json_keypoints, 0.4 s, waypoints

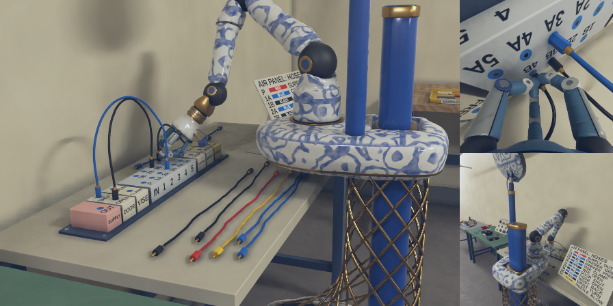R 523 93 79, 61 34 -72, 57 44 69, 1, tips 0 -2 139, 10 4 144, -12 2 144. Base. Camera -128 1542 530, 27 -92 -27, -96 -28 -3
{"arm": {"points": [449.9, 51.4, 165.6, 516.6, 87.9, 72.2, 528.6, 97.1, 86.7], "thumb": [0.0, -2.3, 139.5], "index": [10.3, 3.8, 144.3], "middle": [-11.9, 1.7, 144.4]}, "base": [0.0, 0.0, 0.000]}

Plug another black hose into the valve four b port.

{"arm": {"points": [454.4, 54.9, 162.5, 508.9, 83.3, 57.5, 533.0, 101.5, 82.2], "thumb": [0.0, 9.9, 130.5], "index": [-18.6, -10.5, 119.2], "middle": [19.1, -10.5, 119.3]}, "base": [0.0, -0.1, 0.000]}
